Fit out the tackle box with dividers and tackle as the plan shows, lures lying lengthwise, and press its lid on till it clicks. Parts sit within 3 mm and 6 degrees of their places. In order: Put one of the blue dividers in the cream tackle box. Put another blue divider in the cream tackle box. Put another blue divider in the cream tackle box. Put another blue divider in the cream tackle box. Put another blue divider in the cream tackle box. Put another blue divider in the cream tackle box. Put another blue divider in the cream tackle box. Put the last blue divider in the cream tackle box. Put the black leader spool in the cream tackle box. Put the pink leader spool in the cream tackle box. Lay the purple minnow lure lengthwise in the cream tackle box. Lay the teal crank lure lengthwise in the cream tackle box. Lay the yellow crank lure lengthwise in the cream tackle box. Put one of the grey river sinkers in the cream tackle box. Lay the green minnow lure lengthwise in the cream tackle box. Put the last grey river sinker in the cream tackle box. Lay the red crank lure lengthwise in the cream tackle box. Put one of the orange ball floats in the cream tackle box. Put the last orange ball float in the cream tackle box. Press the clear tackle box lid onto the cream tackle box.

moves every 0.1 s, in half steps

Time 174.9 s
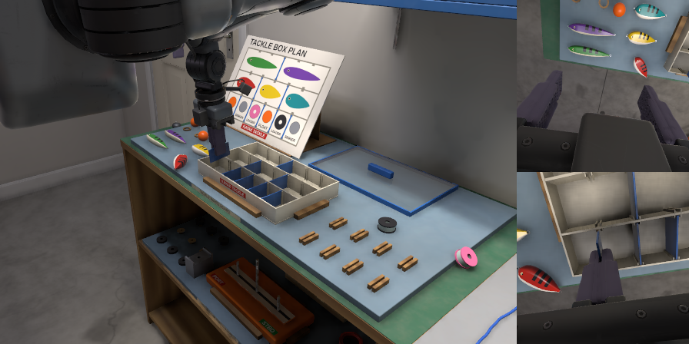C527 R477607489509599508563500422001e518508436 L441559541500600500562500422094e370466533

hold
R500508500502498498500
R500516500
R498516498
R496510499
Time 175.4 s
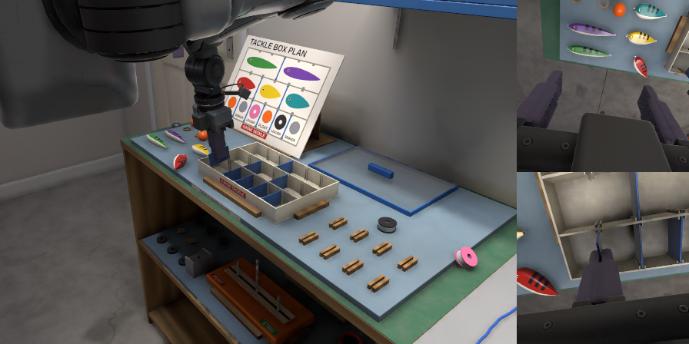C527 R477610489510599508564500423001e517510437 L441559541500600500562500422094e370466533

R498506498497500505500
R500506500492500510500
R500508500490500512500
R500510500492500510500
R500518500495500507500
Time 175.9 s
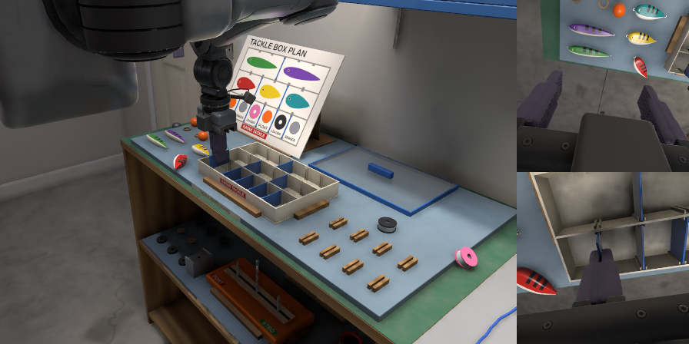C527 R477612489502600502564500423001e518512436 L441559541500600500562500422094e370466533

R500526500497500505500
R500528500
R500528500
R500522500
R500512500
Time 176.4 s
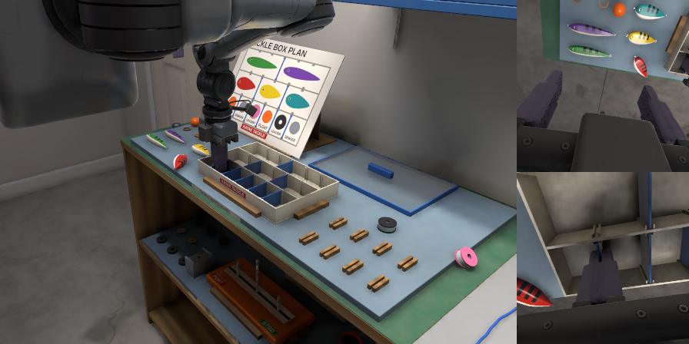C527 R477619489500600501564501423001e517517436 L441559541500600500562500422094e370466533

R500506500
hold
hold
R500500500
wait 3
R500500500500500500511
hold
R500502500
hold
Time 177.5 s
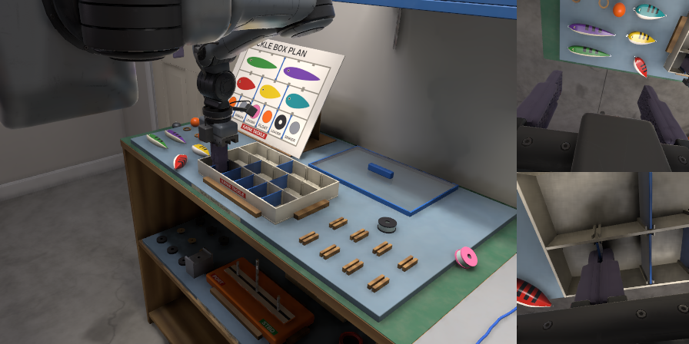C527 R477619489500600501564501423011e517517436 L441559541500600500562500422094e370466533

hold
hold
R500494500
R500482500
R500468500
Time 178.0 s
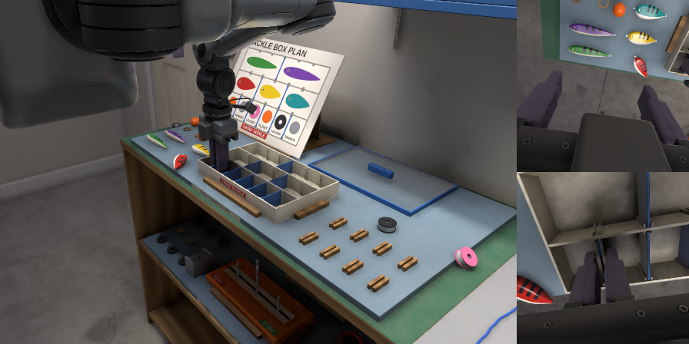C527 R477617489500600501564501423012e517516436 L441559541500600500562500422094e370466533

R502454500
R509454494500504500500
R525470484500514500500
R541486473500522500540e536486470
R555496461500530500540e543476462
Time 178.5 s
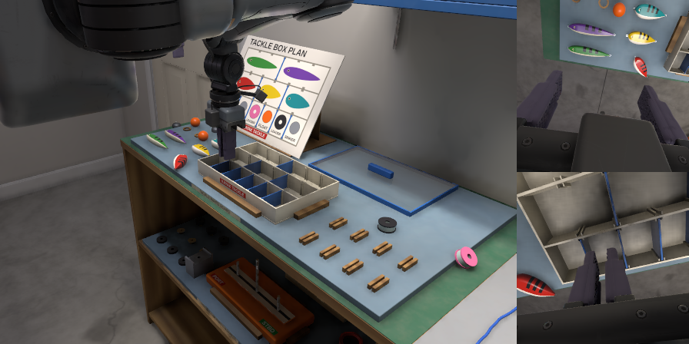C527 R483608484500600501553501416012e523510432 L441559541500600500562500422094e370465533

R566500455498534500540e548480455
R571500450498536500540e552494446
R569500452500538500535e551498442
R569502452500538500500
R569500452500536500500
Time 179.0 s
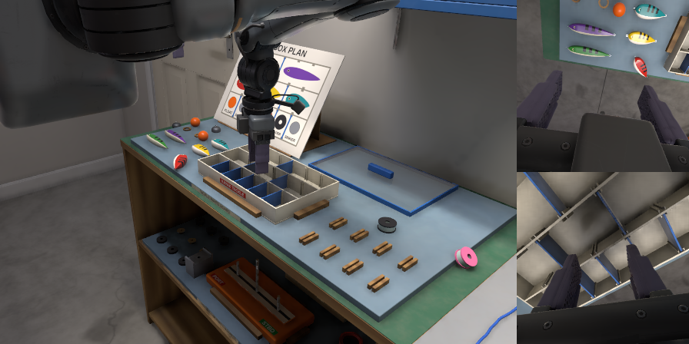C527 R503608471501600501521501402055e537508416 L441559541500600500562500422094e370466533

R569500452500536500500
R569500452498536500500
R568500453498536500500
R568500453500536500500
R569500452500536500500e525496435
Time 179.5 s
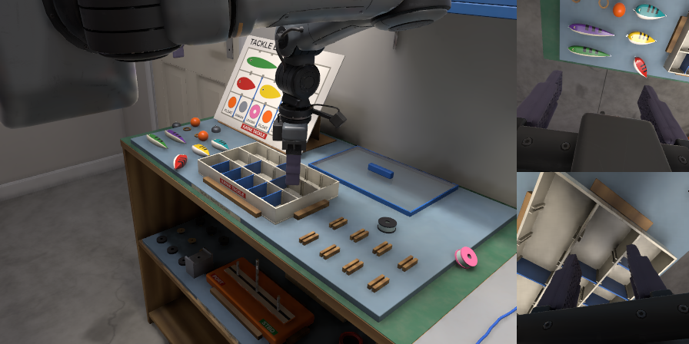C527 R520608459500600501489501401055e547509398 L441559541500600500562500422094e370465533

R569500452500538500500e521496436
R570500454500538500500e519498437
R569500452500536500500e515496437
R570500454500536500500e513498438
R568500453498536500500
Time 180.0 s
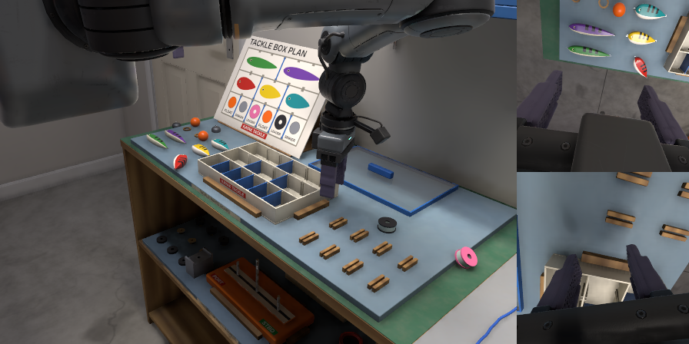C527 R539608446500600501455501411055e552508380 L441559541500600500562500422094e370465533

R569498452500536500500
R570500454500536500500
R569502452500536500500
R567506461500534498500
R560524477500526498500
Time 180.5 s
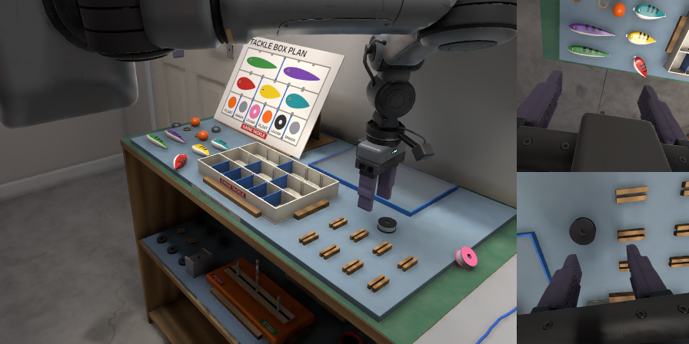C527 R560609432501600500426501433055e553509366 L441559541500600500562500422094e370465533

R548536494500516500500
R532536505500508500500
R519528510e501508524
R510516508
R505506505
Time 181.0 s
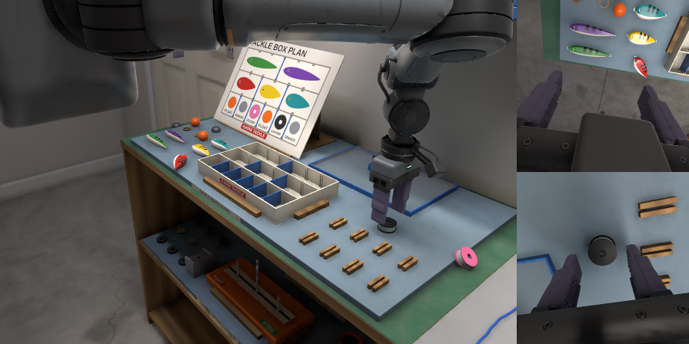C527 R566617433500600500422500437055e553513370 L441559541500600500562500422094e370465533

hold
hold
R500510500
R500518500
R498520500
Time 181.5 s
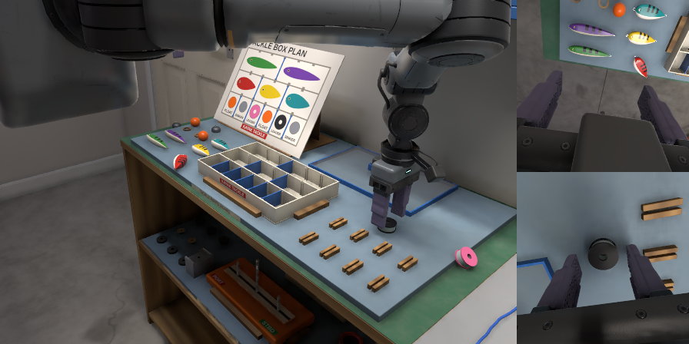C527 R566619433500600500422500437055e553514370 L441559541500600500562500422094e370465533

R500518500500500500460
R502514500500500500460
R500508500500500500460
hold
R500500500500500500460
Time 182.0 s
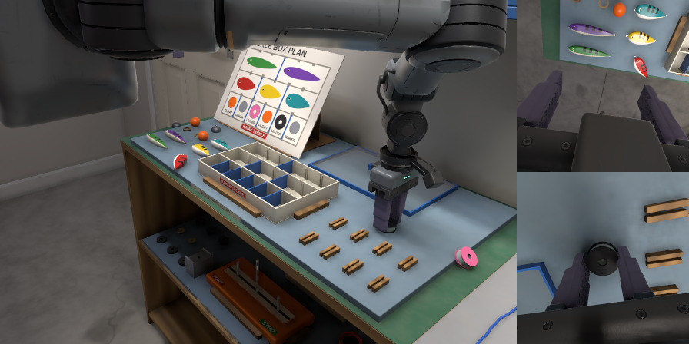C527 R566622434500600500422500437036e553516371 L441559541500600500562500422094e370465533

R500500500500500500490
R500500500500500500490
R500500500500500500490
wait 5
R500484498
R495466497
R483446489
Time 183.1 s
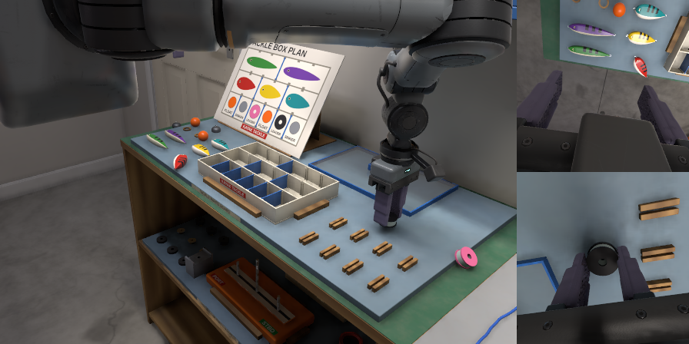C527 R566617433501600500422501437036e553514370 L441559541500600500562500422094e370465533

R466436485
R440450499
R418476520e499486515
R404492537
R401500542
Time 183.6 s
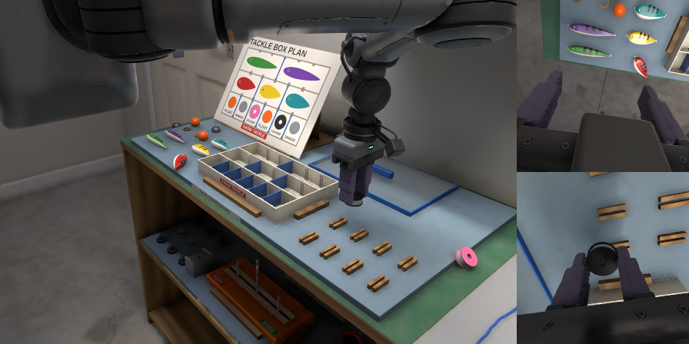C527 R548608436501600500422501437036e553509369 L441559541500600500562500422094e370466533

R399504544
R397504545
R399504544e490508576
R401504544e485502581
R403502543e477488585
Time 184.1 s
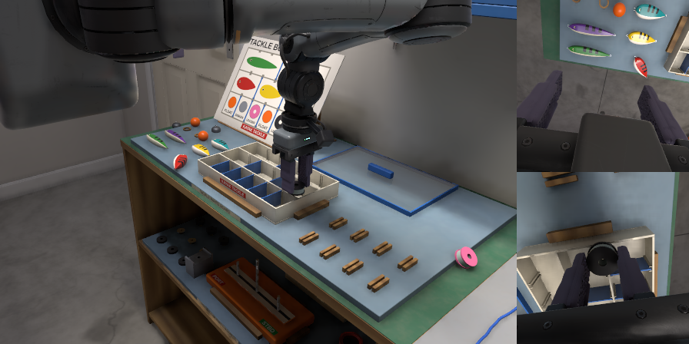C527 R518609450501600500422501437036e550512388 L441559541500600500562500422094e370466532

R410504538e477490581
R435502528e480500558
R457502518e485504536
R475500509
R487500507
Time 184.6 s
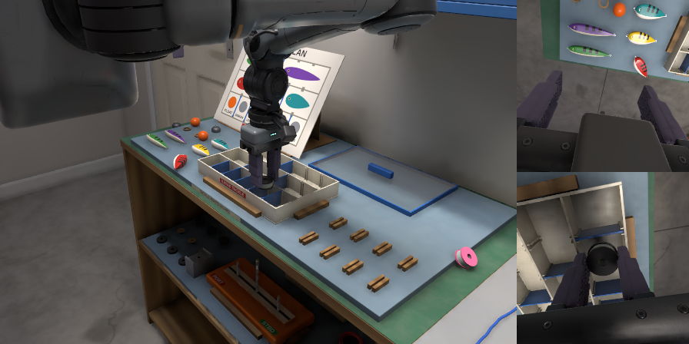C527 R504609455500600500422500437036e545511403 L441559541500600500562500422094e370465533

hold
R500500500
hold
hold
R500512500
R502524500
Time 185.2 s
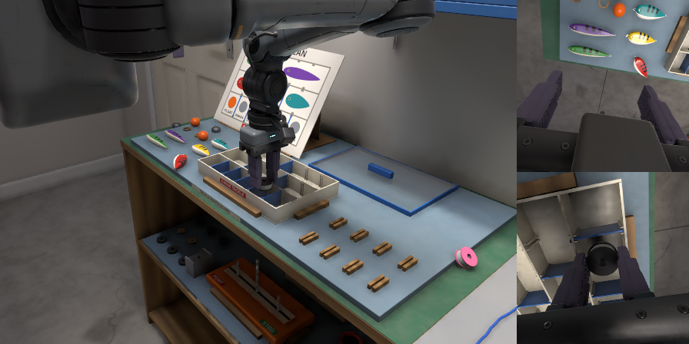C527 R504611456500600500422500437036e545512403 L441559541500600500562500422094e370466533

R500532500
R500536500
R500536500
R500530500500500500510
R500520500500500500503
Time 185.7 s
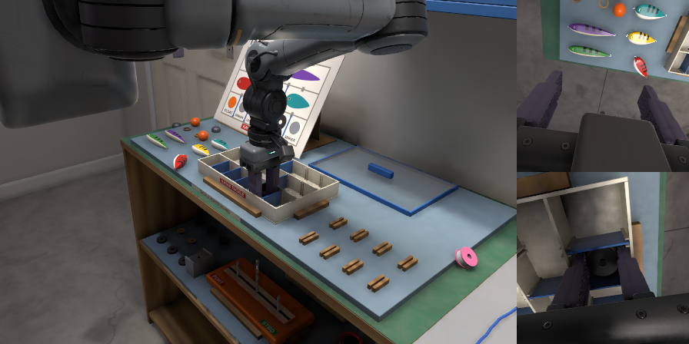C527 R504620456500600500422500437036e544518404 L441559541500600500562500422094e370466533

R500512500
hold
hold
hold
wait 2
R500488500
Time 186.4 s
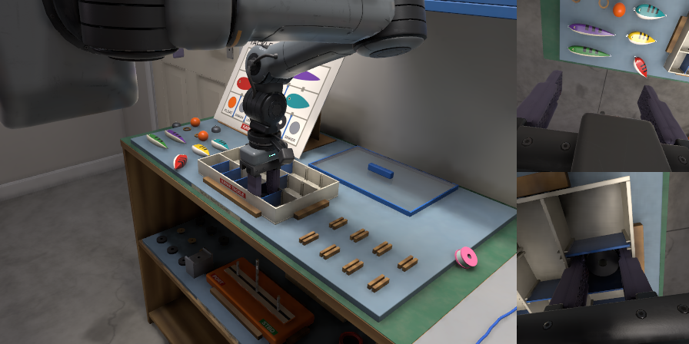C527 R504621456500600500422500437038e544519404 L441559541500600500562500422094e370466533

R500474500
R500460500
R502454500
R511456494502500502500e512466481
R526462486505500503500
